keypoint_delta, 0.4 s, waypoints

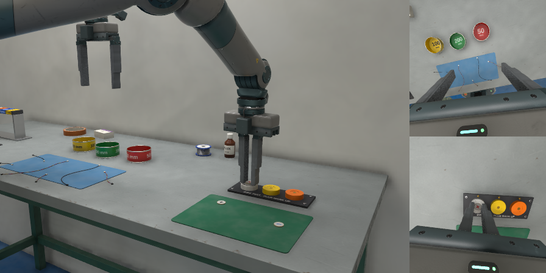R 113 308 878, 0 100 0, 81 0 -59, 19. L -303 88 1080, 0 100 0, 81 0 -59, 128. Camera 339, 0 22 97, 100 0 0

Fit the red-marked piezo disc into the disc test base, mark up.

R500501499487501510511501492 L500500500500500500500500500
